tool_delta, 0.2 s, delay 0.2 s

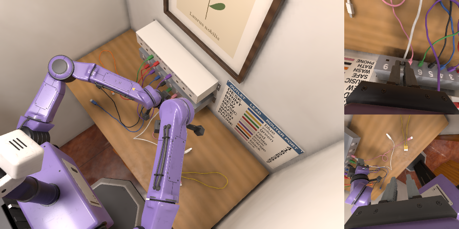R -16 817 275, -17 99 0, -1 0 -100, 27. L -2 1042 519, 39 86 32, -63 0 77, 14. Base. Camera 1220, 1 91 40, 100 -1 0

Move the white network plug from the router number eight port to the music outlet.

R500500500 L460541427500500500486 B500500500
